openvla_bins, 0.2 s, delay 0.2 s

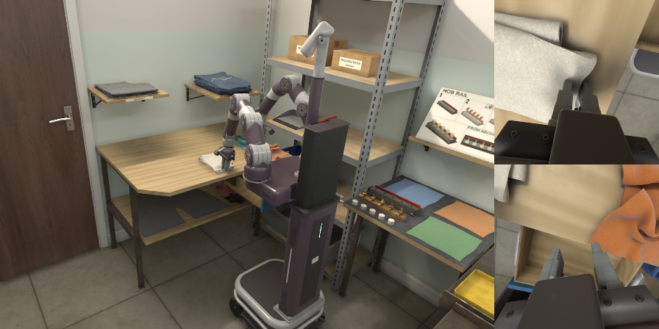R 55 -103 2140, -11 87 49, 37 -42 83, 44. L -129 20 2089, -14 84 52, 60 49 -63, 16. Base. Camera 1744, 6 -90 -43

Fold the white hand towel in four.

128 128 128 128 128 128 119 128 128 128 127 128 127 18 128 128 128
